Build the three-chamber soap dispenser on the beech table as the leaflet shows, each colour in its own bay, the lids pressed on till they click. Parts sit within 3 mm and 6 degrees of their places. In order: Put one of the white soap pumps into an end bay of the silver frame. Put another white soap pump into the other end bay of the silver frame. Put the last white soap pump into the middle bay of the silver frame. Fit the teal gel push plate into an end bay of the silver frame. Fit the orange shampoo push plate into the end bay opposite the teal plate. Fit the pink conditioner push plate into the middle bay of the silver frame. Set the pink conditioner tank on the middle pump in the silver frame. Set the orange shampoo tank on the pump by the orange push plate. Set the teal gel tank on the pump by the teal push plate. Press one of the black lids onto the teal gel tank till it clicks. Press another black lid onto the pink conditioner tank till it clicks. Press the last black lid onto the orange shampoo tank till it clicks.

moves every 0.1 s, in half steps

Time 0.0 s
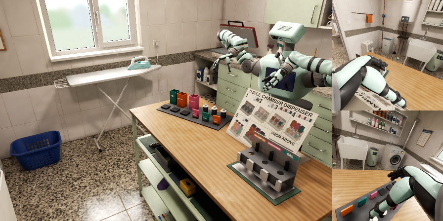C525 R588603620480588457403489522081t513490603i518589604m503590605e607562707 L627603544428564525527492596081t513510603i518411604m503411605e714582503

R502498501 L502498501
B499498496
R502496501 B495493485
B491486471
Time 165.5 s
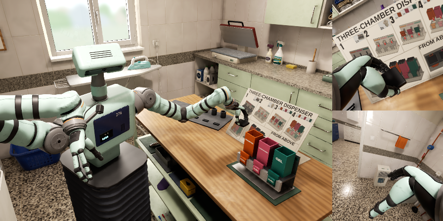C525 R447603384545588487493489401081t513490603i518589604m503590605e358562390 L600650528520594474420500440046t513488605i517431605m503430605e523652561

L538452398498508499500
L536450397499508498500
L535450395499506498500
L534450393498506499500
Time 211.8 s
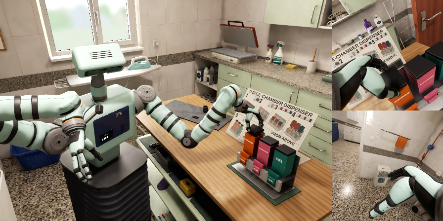C525 R447603383545588487493489401081t513490603i518589604m503590605e358562389 L596633481516594470411501455052t511492604i518428605m504427606e524650492

Le531510574
Le533504580
Le533496582
Lt506458486m500516497e535486588
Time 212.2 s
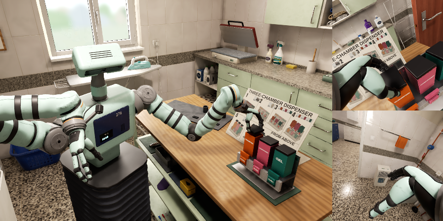C525 R447603384545588487493489401081t513490603i518589604m503590605e358562389 L596633481516594470411501454052t511492604i518428605m504427606e531651508

Le535474596
L499496502e535458602
Le535440607
L497496503e530422606
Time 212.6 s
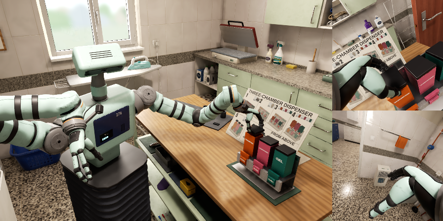C525 R447603384545588487493489401081t513490603i518589604m503590605e358562389 L597633481516594471411501454052t513492604i518428605m504427606e539642530

L496496501e523406597
Le515396583
Le508394567
Le502396548
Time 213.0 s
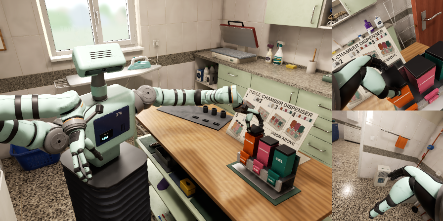C525 R447603384545588487493489401081t513490603i518589604m503590605e358562389 L596633481516594471411501454052t513492604i518428605m504427606e542620548

Le497400537
L499494502e492410528
L497496505e495446510
hold
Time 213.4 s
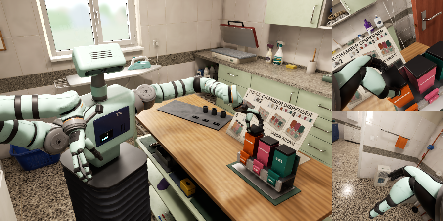C525 R447603383545588487493489401081t513490603i518589604m503590605e358562389 L596633481516594470411501455052t513492604i518428605m504427606e541603553

hold
hold
hold
L501490502498526501500
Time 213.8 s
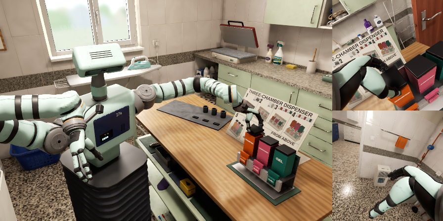C525 R447603383545588487493489401081t513490603i518589604m503590605e358562389 L596633481514594469410500457052t513492604i518428605m504427606e541603553

L501484502500550500500
L499482504500558500500
L499484504500560500500
L501490502498560499500
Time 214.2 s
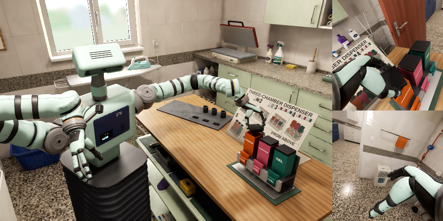C525 R447603384545588487493489401081t513490603i518589604m503590605e358562389 L596630482500594466400500500052t513492604i518428605m504427606e538601561

L502494501498560499500
L502496499500560500500
L502496499500558500500
L500496500498560501500
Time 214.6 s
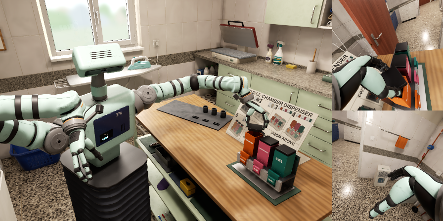C525 R447603384545588487493489401081t513490603i518589604m503590605e358562389 L597630482485594470410499544052t513492604i518428605m504427606e537603563

L501498502499560498500
L500502500499558498500
L499508498500558500500
L499510498500556500500
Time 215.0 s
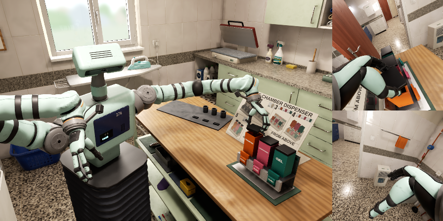C525 R447603384545588487493489401081t513490603i518589604m503590605e358562389 L597632482473594479439500579052t513492604i518428605m504427606e540609556

L499510498499550498500
L498504499499530498500
hold
hold
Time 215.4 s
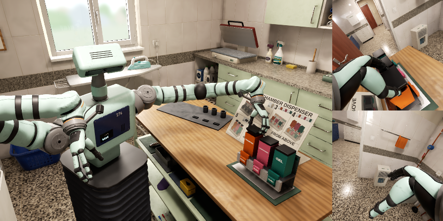C525 R447603384545588487493489401081t513490603i518589604m503590605e358562389 L597633482470594484454501589052t513492604i518428605m504427606e543612550

hold
hold
L499502502501500498500
L499506502
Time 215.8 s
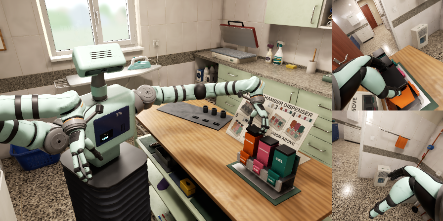C525 R447603384545588487493489401081t513490603i518589604m503590605e358562389 L597634482471594484454501589052t513492604i518428605m504427606e543612550

L499508502501498498500
L498508501
L496508501500500500500
L496506501
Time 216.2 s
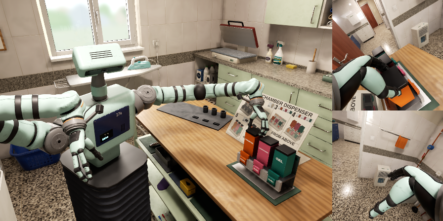C525 R447603384545588487493489401081t513490603i518589604m503590605e358562389 L597637482471595484454501589052t513492604i518428605m504427606e542613551

L498502499
hold
hold
L498504501
L498510501
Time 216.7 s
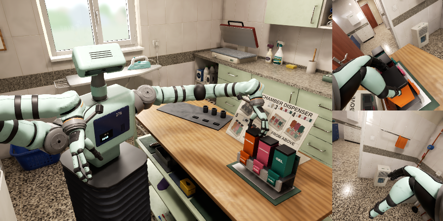C525 R447603384545588487493489401081t513490603i518589604m503590605e358562389 L597637482471595484454501589052t514492604i518428605m504427606e542613550

L496514501
L498518501
L498524501
L498528501
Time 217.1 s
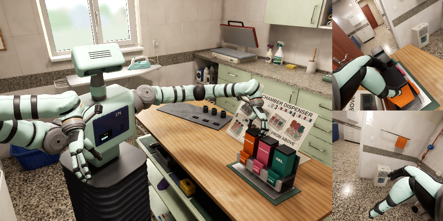C525 R446603384546588487493489401081t513490603i518589604m503590605e358562389 L597637482472595484454502589051t515492604i518428605m504427605e542614550

hold
hold
hold
L501514502
L499502502
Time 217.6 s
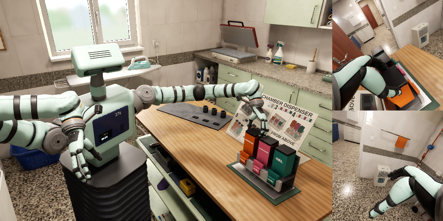C525 R446603384546588487493489401081t513490603i518589604m503590605e358562389 L597638482472595484454502589051t515491604i518428605m504427605e542614550

L498494501
L498486501
L497484503
hold
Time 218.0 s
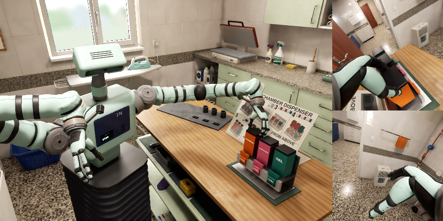C525 R447603384545588487493489401081t513490603i518589604m503590605e358562389 L597636482471594485454500589051t515491604i517428605m504427605e542613550

hold
hold
hold
L498504499
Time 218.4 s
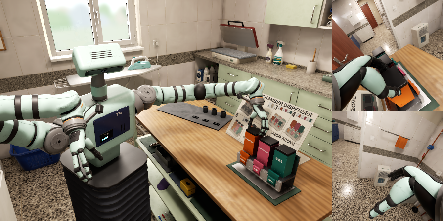C525 R447603384545588487493489401081t513490603i518589604m503590605e358562389 L597636482471595484454501589051t514491604i517428605m504427606e542613550

L498508501
L496504501
hold
hold
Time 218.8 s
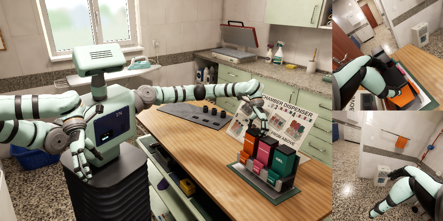C525 R447603384545588487493489401081t513490603i518589604m503590605e358562389 L597637482471595484454501589051t514491604i517428605m504427606e542614551

L498498501
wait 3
L496498499
hold
hold
